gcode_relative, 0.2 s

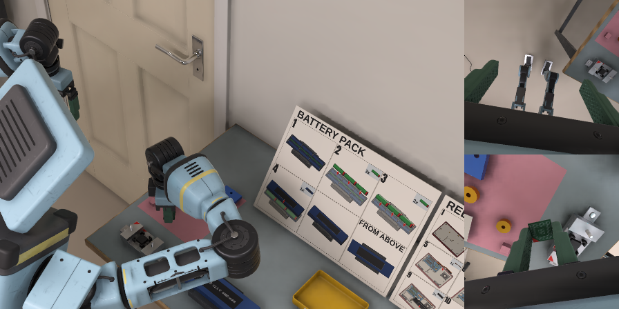R 461 -243 924, 0 0 -100, -92 -39 0, 28. L 466 60 1155, 0 0 -100, 0 -100 0, 110. Base. Camera -590 -871 2437, 63 27 -73, 42 -91 2

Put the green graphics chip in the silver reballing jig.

T1 G91 G1 X-12.1 Y8.6 Z0.1 A0.1 B-0.1 C-7.9 S24.7
